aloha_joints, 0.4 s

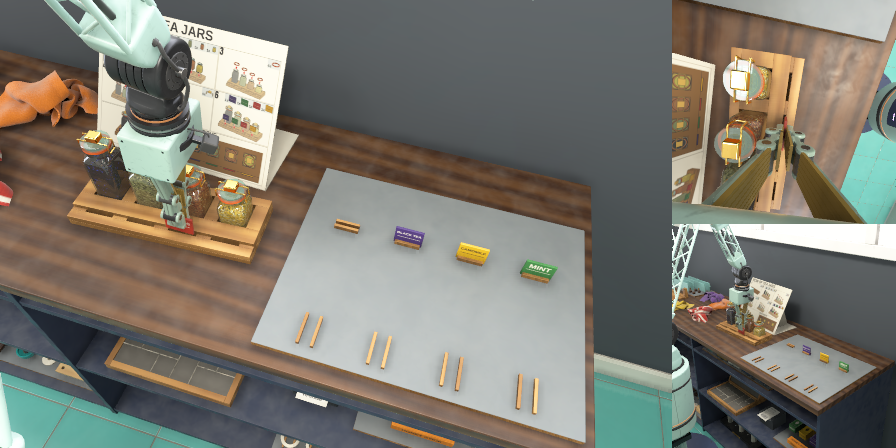R joints -5 21 132 11 27 -98, 556 77 901, -1 9 -100, -100 -5 1, 3. Torso joints 22. Base. Camera 50 -351 1656, 60 15 -78, 29 -96 4
[-0.088, 0.375, 2.301, 0.199, 0.475, -1.711, 0.02, 0.022, 0.000, 0.000, 0.000]

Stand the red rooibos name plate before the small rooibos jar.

[-0.086, 0.389, 2.299, 0.203, 0.461, -1.719, 0.00, 0.022, 0.000, 0.000, 0.000]
